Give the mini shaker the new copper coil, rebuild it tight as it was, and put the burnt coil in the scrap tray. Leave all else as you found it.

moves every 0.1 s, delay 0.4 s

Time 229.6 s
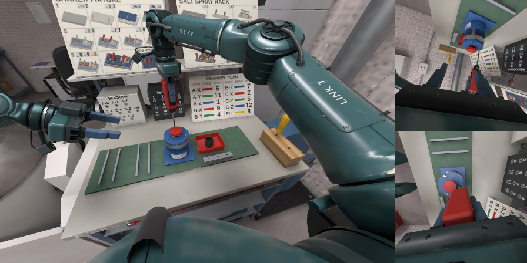C541 R472561366499600500458500591043e532515320 L440563326578550536458499591064e366541238 E485542

R500508501
hold
hold
R500509501
hold
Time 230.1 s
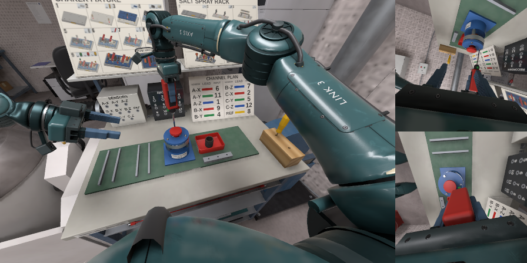C541 R472562366500600500458500591042e531515320 L440563326578550536458499591064e366541238 E485542

hold
R500509501
hold
R500510501
hold
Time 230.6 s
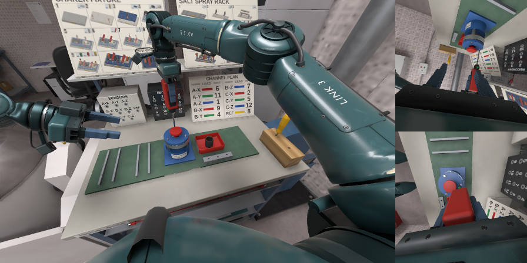C541 R472562366499600501457499590042e532515320 L440563326578550536458499591064e366541238 E485542

hold
R500500501
R500490501
R500480501
R502472499
R512468495e510481496
R523477489e528480500
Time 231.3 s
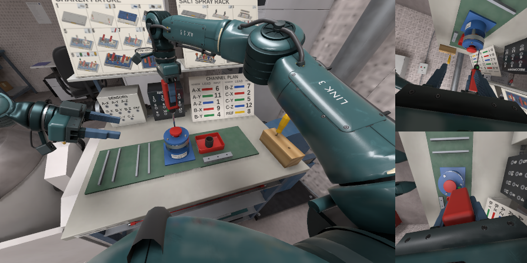C541 R472562365500600500456500590042e532515319 L440563326578550536458499591064e366541238 E485542

R528495482e544485502
R527498474e547486500
R518497470
R509498474
R502500486
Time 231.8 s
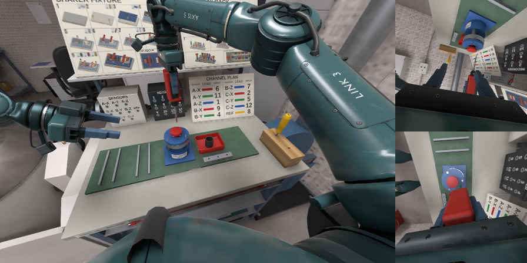C541 R477553364500600501458499591042e537509319 L440563326578550536458499591064e367541238 E485542

R500501496
hold
hold
hold
hold
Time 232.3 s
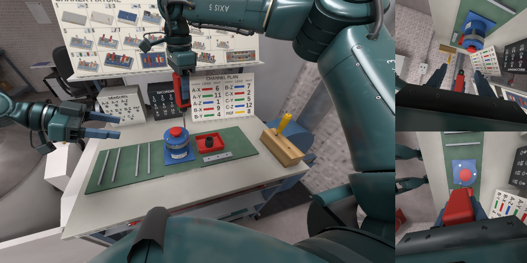C541 R485552352500600500458500591042e553504318 L440563326578550536458499591064e367541238 E485542

R499500500
hold
R499500500
hold
hold
hold
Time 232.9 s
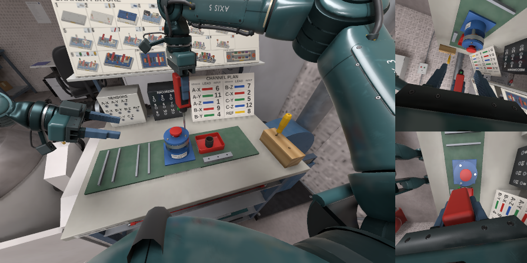C541 R485552352500600500458500591042e553504318 L440563326578550536458499591064e367541238 E485542

R501507499
R502515499
R502515499
R500511500
R500508500
R500507499
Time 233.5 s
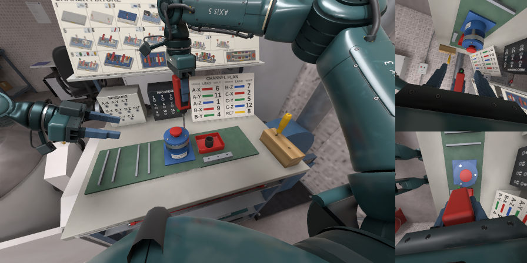C541 R485555352500600500458500591042e553505318 L440563326578550536458499591064e367541238 E485542

R500506500
R500506500
R500507500
R500508500
hold
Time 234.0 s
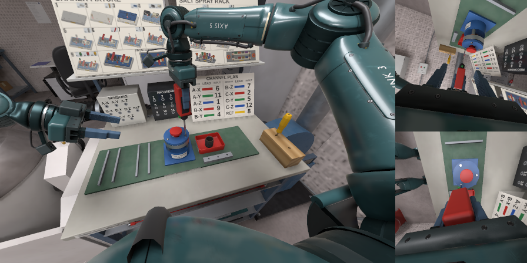C541 R485560352500600500458500591042e554507319 L440563326578550536458499591064e367541238 E485542

hold
hold
R500509500
hold
hold
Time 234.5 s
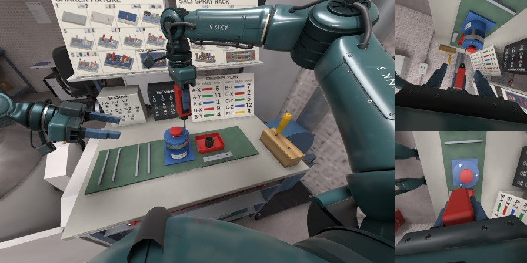C541 R485561352500600501458499591042e554508320 L440563326578550536458499591064e366541238 E485542

R500509501
hold
R500509500
R500509500
hold
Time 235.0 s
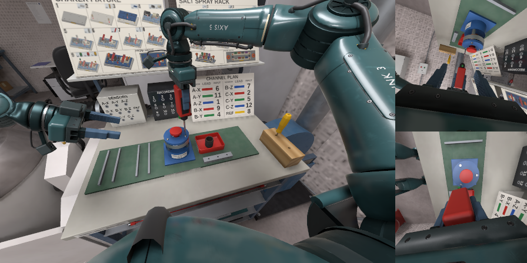C541 R485561352500600501458499591042e554508320 L440563326578550536458499591064e366541238 E485542

hold
hold
R500509500
hold
hold
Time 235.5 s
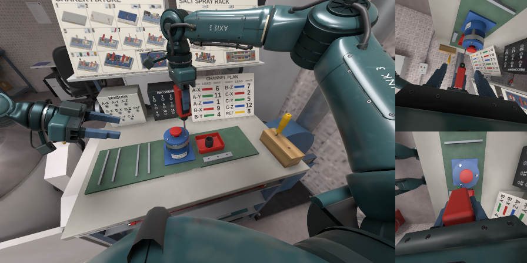C541 R485561352500600501458499591042e554508320 L440563326578550536458499591064e366541238 E485542

hold
hold
R500509501
hold
hold
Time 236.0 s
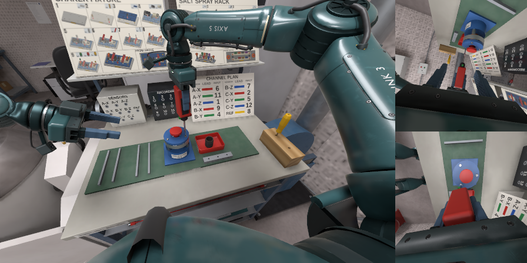C541 R485561352500600501458499591042e554508320 L440563326578550536458499591064e366541238 E485542

hold
R500508500
hold
hold
hold
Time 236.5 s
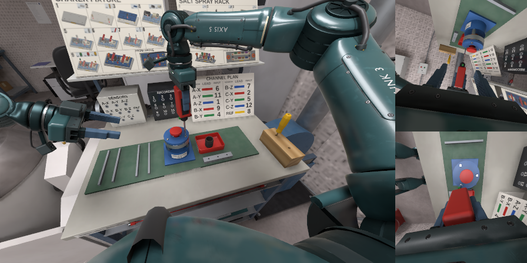C541 R485562352500600500457500590042e554508320 L440563326578550536458499591064e366541238 E485542

R501498501
R501489501
R501479500
R502471499
R511465498
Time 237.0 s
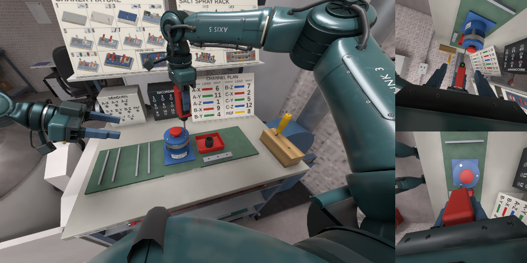C541 R485562352500600501456499590042e554508320 L440563326578550536458499591064e367541238 E485542

R522472496e516486493
R537497499e533495494
R549506501
R555507498500501500500
R555505497500502500500
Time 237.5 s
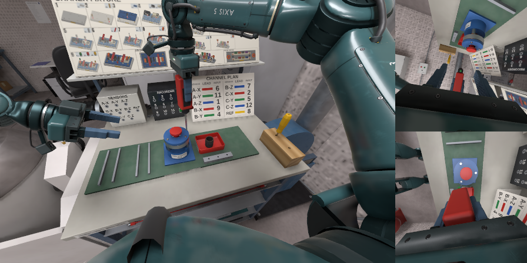C541 R489552352500600500458499591042e555505319 L440563326579550536458499591064e367541238 E485542

R554505497499503500500
R554506498499503499500e543509483
R554506498500503499500e540510481
R554505498500503500500e539513479
R554505498500503500500e537515478
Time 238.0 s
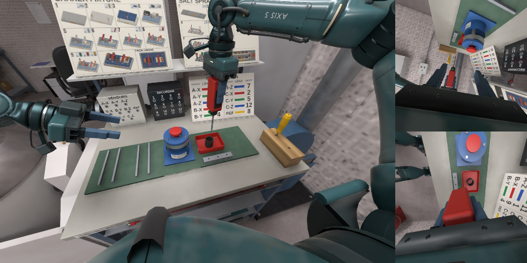C541 R516555351499600501460499592042e579506314 L440563326579550536458499591064e366541238 E485542

R555505498500503500500e534517477
R554506498499503500500e530518477
R553506498499503500500e527517476
R554505499500503499500
R554505498500502499500
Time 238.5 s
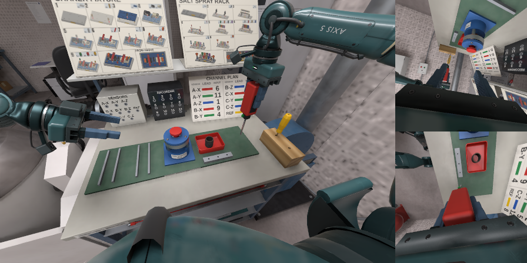C541 R546558350500600501465499594042e602514303 L440563326579550536458499591064e366541238 E485542

R554505498500503500500
R554505499500503500500
R553506499500502500500
R550508499500502500500
R535513499
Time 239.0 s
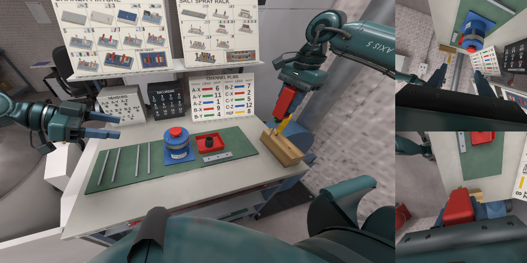C541 R577562349500600500470500595042e617524290 L440563326578550536458499591064e366541238 E485542

R517516500500501499500
R506511500
hold
hold
hold
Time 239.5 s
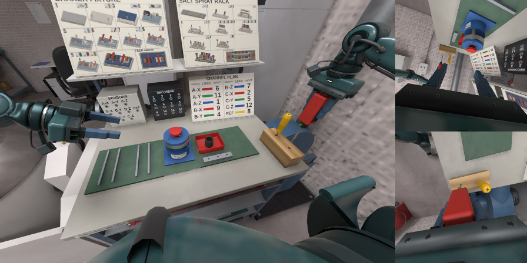C541 R601568349499600500474500597042e623533280 L439563326578550536458499591064e366541238 E485542

hold
hold
R499498501
hold
R500498500
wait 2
R501510499
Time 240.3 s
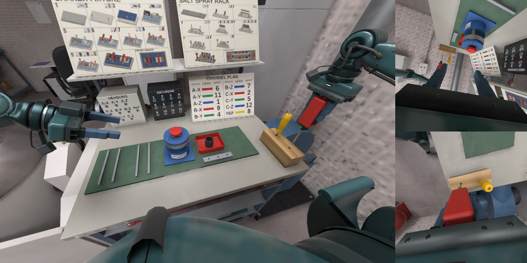C541 R602570349500600500474500597042e624534279 L440563326578550536458499591064e366541238 E485542

R502520499
R502521499
R500518500
R499521500
R500525500
R500524500
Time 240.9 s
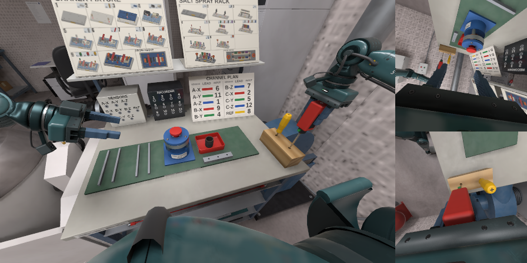C541 R602576349500600500475500597042e625536278 L440563326578550536458499591064e366541238 E485542

R500521499
R500515499
R500508500
R500503500
hold
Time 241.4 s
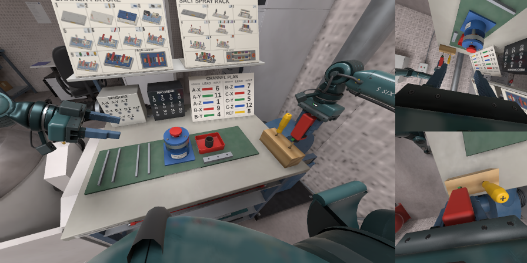C541 R602588349500600500474500597042e625538277 L440563326578550536458499591064e366541238 E485542

hold
hold
hold
R501499500
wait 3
R501500500500500499520
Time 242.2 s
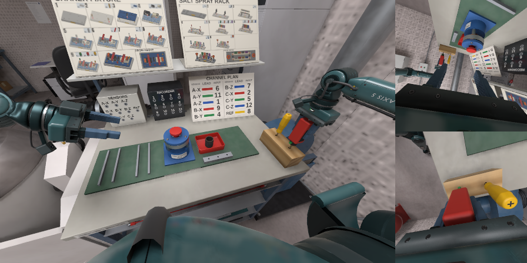C541 R602592349500600500474500597042e625539276 L440563326578550536458499591064e366541238 E485542

hold
R500500499
hold
hold
hold
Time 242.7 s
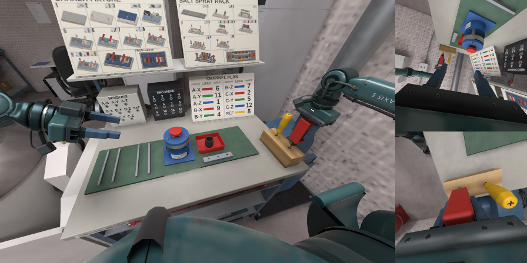C541 R602592349500600500474500597048e625539276 L440563326578550536458499591064e367541238 E485542

hold
hold
R500486500
R500471500
R500458500
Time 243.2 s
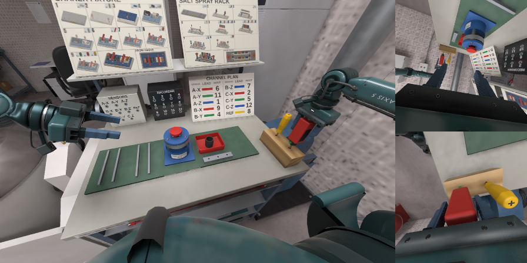C541 R602592349500600500474500597062e625539276 L440563326578550536458499591064e367541238 E485542

R498450500
R489450501e494484510
R481456502500500500500e493481512
R478468503e492482513
R480481502
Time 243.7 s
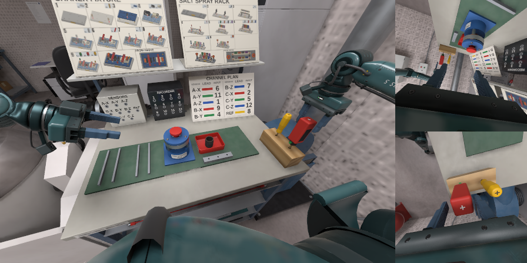C541 R602577349500600500474500597062e625537277 L440563326578550536458499591064e366541238 E485542

R489492501
R496498500
hold
R500500500
hold
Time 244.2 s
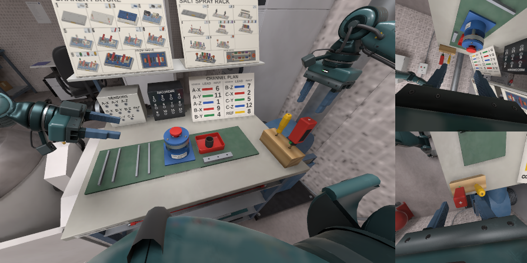C541 R593559349500600500474500597062e621529283 L440563326578550536458499591064e367541238 E485542

hold
hold
hold
hold
hold
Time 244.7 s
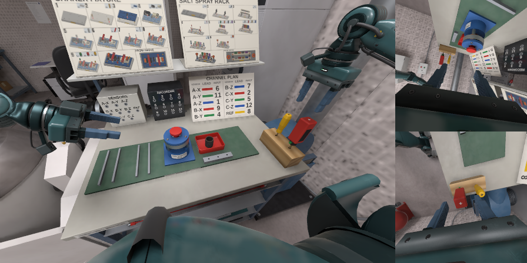C541 R592559349500600500474500597062e621529284 L440563326578550536458499591064e367541238 E485542

hold
hold
hold
hold
hold
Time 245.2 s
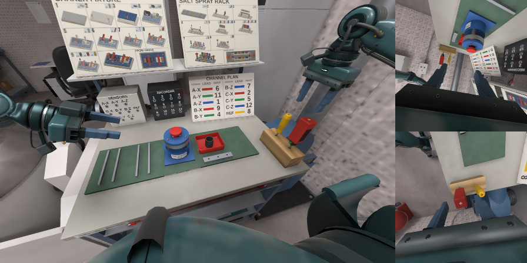C541 R593559349500600500474500597062e621529284 L440563326578550536458499591064e367541238 E485542

done
